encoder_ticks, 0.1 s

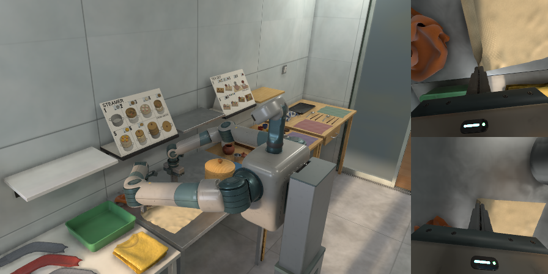R joints 86 14 -112 61 96 -69 -44, 738 -114 49, 1 -3 -100, -100 -2 -1, 2. L joints 76 21 -91 67 -101 79 -42, 727 140 46, 1 0 -100, -100 -2 -1, 2. Torso joints 762. Base. Camera -455 1052 1126, 58 -71 -40, -77 -64 1
3023,2204,775,2742,3137,1263,1552,2,2909,2282,1016,2806,899,2946,1573,2,762,0,0,2048

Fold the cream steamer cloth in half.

3064,2222,750,2828,3131,1254,1610,0,2925,2309,1021,2880,907,2972,1622,0,761,0,0,2048
